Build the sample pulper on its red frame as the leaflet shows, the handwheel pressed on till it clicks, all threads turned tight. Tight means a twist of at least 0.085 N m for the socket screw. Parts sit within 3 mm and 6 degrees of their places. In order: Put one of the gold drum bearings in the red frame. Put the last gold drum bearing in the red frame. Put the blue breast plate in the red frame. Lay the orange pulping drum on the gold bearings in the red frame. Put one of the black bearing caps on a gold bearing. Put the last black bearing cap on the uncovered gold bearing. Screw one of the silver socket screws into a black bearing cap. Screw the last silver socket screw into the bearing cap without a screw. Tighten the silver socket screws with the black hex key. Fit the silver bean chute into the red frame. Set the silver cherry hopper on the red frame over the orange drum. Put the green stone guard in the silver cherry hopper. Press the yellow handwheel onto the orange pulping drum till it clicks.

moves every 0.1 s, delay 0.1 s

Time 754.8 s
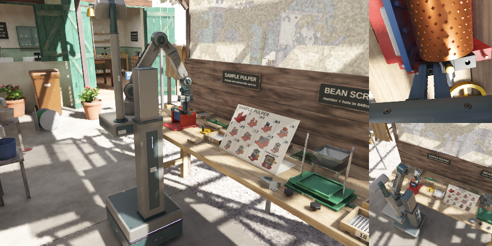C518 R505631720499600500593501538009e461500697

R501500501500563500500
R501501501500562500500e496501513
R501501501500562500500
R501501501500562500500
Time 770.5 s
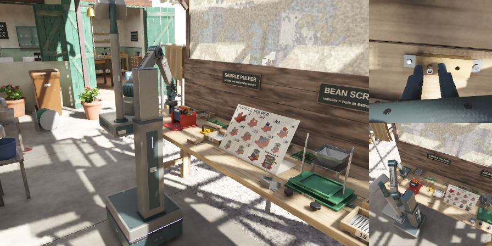C518 R475656792500600500571500430022e447523754

hold
hold
R500500500500500500478
hold
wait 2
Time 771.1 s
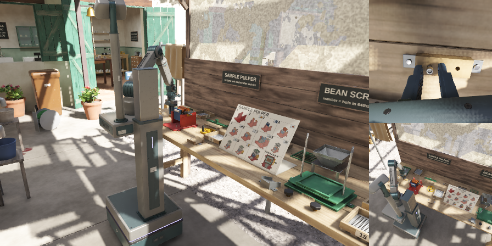C518 R475656792500600500571500430022e447523754

hold
hold
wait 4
R500494500
R500487500
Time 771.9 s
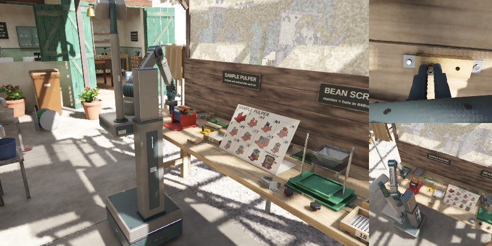C518 R475656792500600500571500430009e447523754

R500476500500499500500
R500469499500497500500
R501465495500490500500
R503466490499482500500
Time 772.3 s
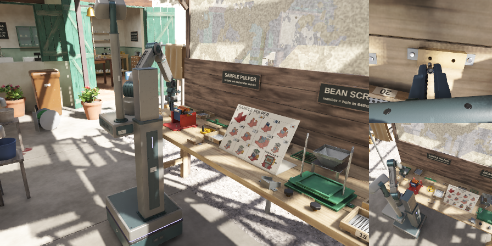C518 R475646791500600501573500432009e444517750

R504471484499472500500
R505478481500464500500
R506483479500459500500
R506485478500458500500
